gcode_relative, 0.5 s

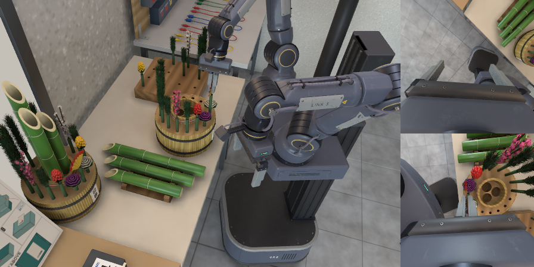R 344 -47 292, 11 29 -95, 94 -34 0, 4. L 296 404 433, 3 1 -100, 26 -97 0, 110. Base. Camera 465 936 1142, -6 -67 -74, -100 5 3

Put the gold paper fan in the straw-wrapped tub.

T1 G91 G1 X0.1 Y0.2 Z-7.7 A0.0 B0.0 C0.0 S5.7
